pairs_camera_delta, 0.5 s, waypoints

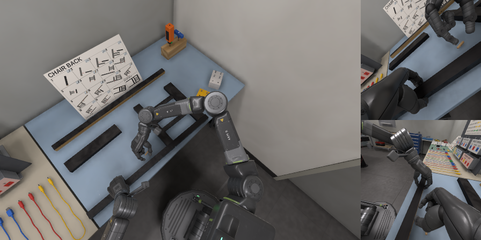R -168 181 854, 26 72 64, -77 56 -32, 11, tips 15 29 124, 15 66 126, 6 44 74, -10 40 66, -21 39 60. L -273 322 842, -7 42 90, 66 70 -27, 26, tips 15 -26 124, 23 -67 125, 6 -67 125, -10 -42 56, -22 -42 51. Base. Camera 930, 7 -42 -90

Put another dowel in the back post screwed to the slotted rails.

R: position x=+0 y=+0 z=+0 thumb thumb_x=+0 thumb_y=+0 thumb_z=+0 index index_x=+0 index_y=+0 index_z=+0 middle middle_x=+0 middle_y=+0 middle_z=+0 ring ring_x=+0 ring_y=+0 ring_z=+0 little little_x=+0 little_y=+0 little_z=+0 | L: position x=+23 y=+25 z=-10 rotation rx=+0.0 ry=-1.4 rz=-3.5 grip=-15 thumb thumb_x=+3 thumb_y=-28 thumb_z=-10 index index_x=-1 index_y=+12 index_z=-4 middle middle_x=-1 middle_y=+13 middle_z=-6 ring ring_x=+0 ring_y=+0 ring_z=+0 little little_x=+1 little_y=+1 little_z=+0 | base forward=+0 left=+0 turn_left=+0.0
